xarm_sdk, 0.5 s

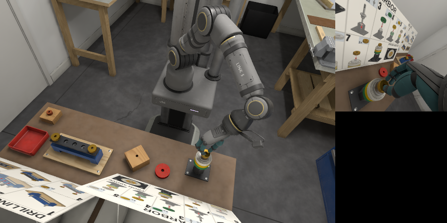R 456 183 153, -1 0 -100, 43 -90 0, 10, tips 13 29 104, 20 52 105, 5 52 105. Base. Camera 826 100 740, -63 -11 -77, -27 96 9
arm.set_servo_cartesian([456.2, 182.9, 152.8, -179.7, 0.3, 25.3])
arm.set_gripper_position(109)
arm.move_thumb(13.0, 28.9, 103.7)
arm.move_index(19.8, 51.9, 105.1)
arm.move_middle(5.1, 51.7, 104.9)
base.move(0.0, 0.0, 0.0)

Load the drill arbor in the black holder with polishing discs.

arm.set_servo_cartesian([454.2, 182.0, 153.0, -179.8, 0.0, 89.5])
arm.set_gripper_position(58)
arm.move_thumb(13.1, 30.8, 103.1)
arm.move_index(19.7, 50.3, 105.2)
arm.move_middle(5.6, 50.0, 104.3)
